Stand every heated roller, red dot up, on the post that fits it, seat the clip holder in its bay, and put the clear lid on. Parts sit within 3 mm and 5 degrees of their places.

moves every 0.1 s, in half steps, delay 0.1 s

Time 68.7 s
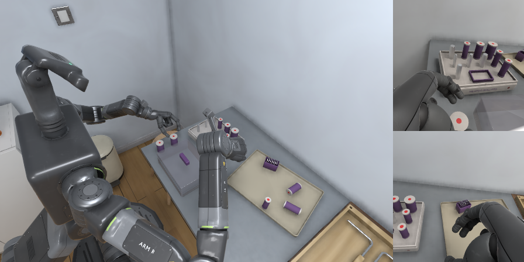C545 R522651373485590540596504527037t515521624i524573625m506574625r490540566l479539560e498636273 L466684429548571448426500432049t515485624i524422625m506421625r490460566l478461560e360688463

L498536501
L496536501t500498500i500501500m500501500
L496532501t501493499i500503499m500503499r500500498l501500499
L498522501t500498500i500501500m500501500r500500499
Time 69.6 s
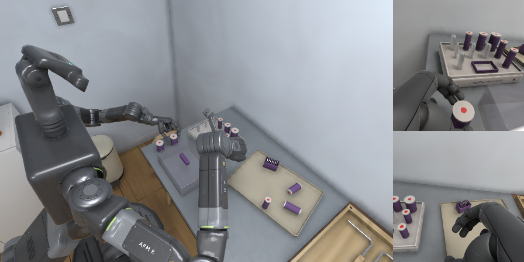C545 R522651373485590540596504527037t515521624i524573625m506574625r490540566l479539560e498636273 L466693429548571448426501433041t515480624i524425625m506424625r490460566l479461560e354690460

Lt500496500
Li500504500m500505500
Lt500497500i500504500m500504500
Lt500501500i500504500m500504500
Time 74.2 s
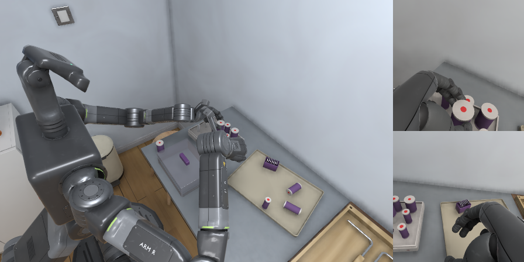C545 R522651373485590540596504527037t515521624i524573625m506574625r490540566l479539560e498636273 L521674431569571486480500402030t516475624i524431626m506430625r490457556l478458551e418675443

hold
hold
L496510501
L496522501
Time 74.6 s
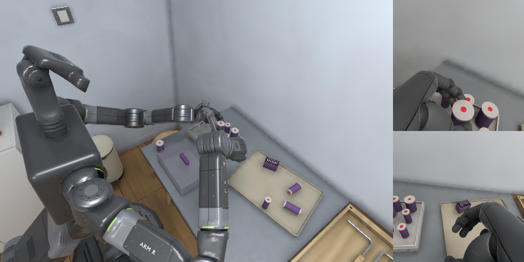C545 R522651373485590540596504527037t515521624i524573625m506574625r490540566l479539560e498636273 L521674431569571486480500402030t516475624i524431626m506430625r490457556l478458551e418675443

L498534499
L498536499e492512500
L498534499
L498526501t501492499i499504499m500504499
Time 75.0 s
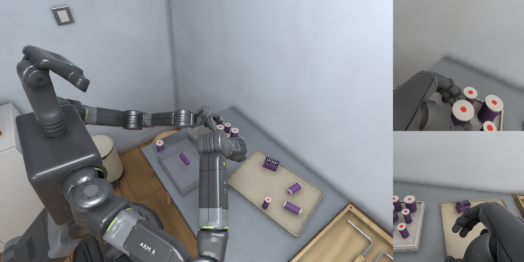C545 R522651373485590540596504527037t515521624i524573625m506574625r490540566l479539560e498636273 L521681431569571486480500402030t516475624i524431626m506430625r490457556l478458551e416678443

L498514499t500497500i500501500m500501500
Lt500501500i500499500m500499500
Lt500501500i500498500m500498500
Lt500502500i500498500m500498500
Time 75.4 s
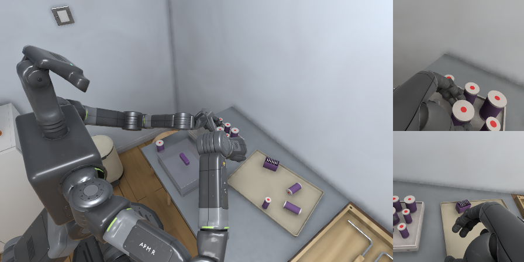C545 R522651373485590540596504527037t515521624i524573625m506574625r490540566l479539560e498636273 L521684431569571486480500402032t516477624i524430626m507429625r490457556l478458551e415679443

Lt500502500i500497500m500498500
Lt500505500i500494500m500495500r500501501l500501501
Lr500503503
Lt499504500r500502506l501502505
Lr500501504l501501504
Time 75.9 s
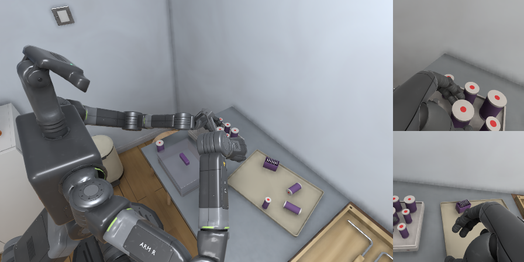C545 R522651373485590540596504527037t515521624i524573625m506574625r490540566l479539560e498636273 L521684431569571486480500402042t516481624i524424626m507425625r490459557l478459551e415679443

Lr500500503
Lr500500502l501501503
Lr500500502
Lr500500502l501501503
Lr500500502
Lr500500502
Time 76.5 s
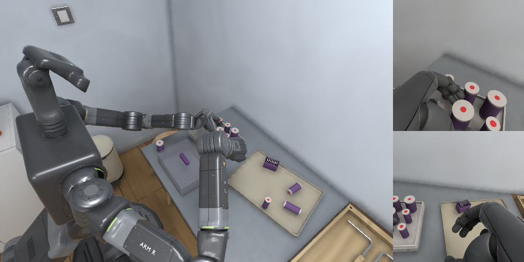C545 R522651373485590540596504527037t515521624i524573625m506574625r490540566l479539560e498636273 L521684431569571486480500402045t515483624i524423626m507424625r490460564l479462558e415679443

L496490501r500500502l500499501
L498476501
L496462501
L494456498
L478460496501508498500
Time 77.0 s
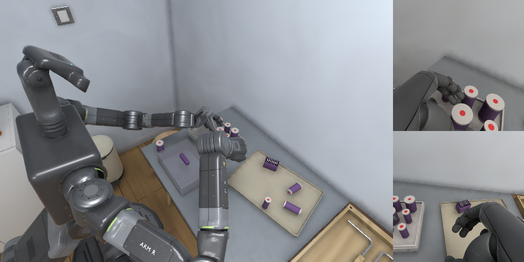C545 R522651373485590540596504527037t515521624i524573625m506574625r490540566l479539560e498636273 L521681431569571486480500402045t515483624i524423626m507424625r490460566l479461559e416678443

L456474494499518498500e467506534
L424490495497530497500t500502500i500498500m500498500e433522554
L398498492495542495500e402532566
L379506486493550494500e376536571
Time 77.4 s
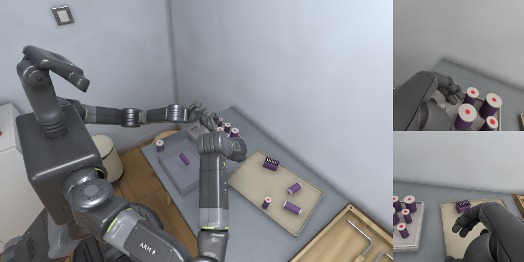C545 R522651373485590540596504527037t515521624i524573625m506574625r490540566l479539560e498636273 L514675430568570478469500405046t515483624i524422626m507423625r490460566l479461559e410679449

L370510483493556494500e361526571
L370510482491556493500e352510566
L370514482492558491500e345494562
L370516482492558491500e340474556
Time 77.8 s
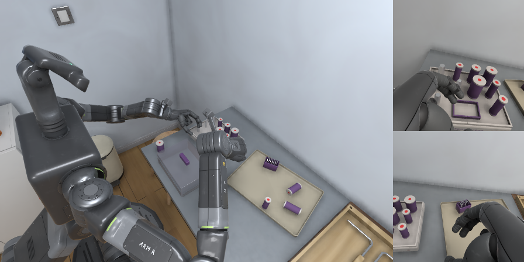C545 R522651373485590540596504527037t515521624i524573625m506574625r490540566l479539560e498636273 L489677426559566452438498421049t515485624i524421626m507422625r490460566l479461559e384684462

L370520482493558494500e340454550
L378518482493554494500e355438540
L390520483493548494500
L416518488493536494500
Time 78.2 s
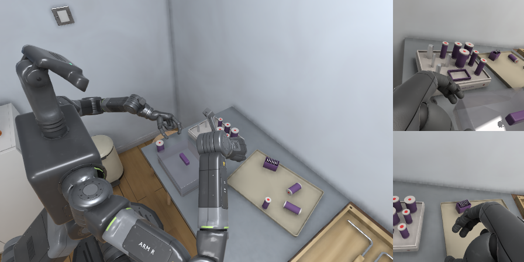C545 R522651373485590540596504527037t515521624i524573625m506574625r490540566l479539560e497636273 L463681421539561431413499450049t515485624i524421626m507422625r490460566l479461559e354677472

L443516494495524496500
L468512497496514499500
L486506498498508499500
hold
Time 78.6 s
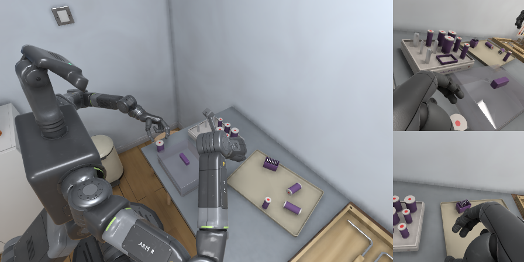C545 R522651373485590540596504527037t515521624i524573625m506574625r490540566l479539560e498636273 L450684419527558423406500467049t515485624i524421626m507422625r490460566l479461559e341668474

hold
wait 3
L500500500
hold
hold
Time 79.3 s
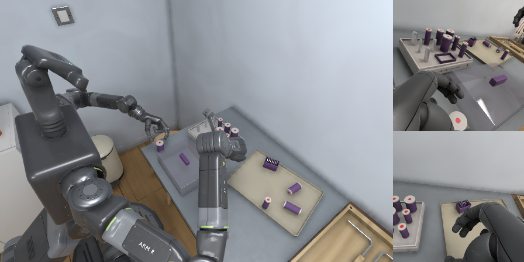C545 R522651373485590540596504527037t515521624i524573625m506574625r490540566l479539560e498636273 L450684419526558422405500468049t515485624i524421626m507422625r490460566l479461559e340668474

hold
L499508498
L499518498
L499530498
L498536499t500497500i500503500m500503500
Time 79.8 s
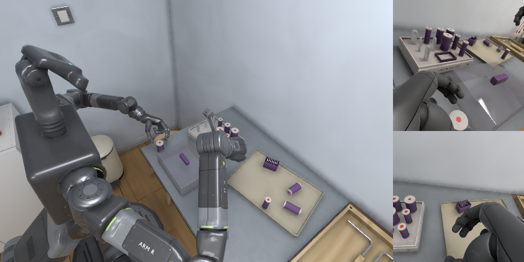C545 R522651373485590540596504527037t515521624i524573625m506574625r490540566l479539560e498636273 L450686419526557422405500468049t515485624i524421626m507422625r490460566l479461559e340669474

L498534499t500495500i499502500m500502500
L498526499t500498500i500502500m500502500
L498514499t500497500i500502500m500502500
Lt500501500m500501500
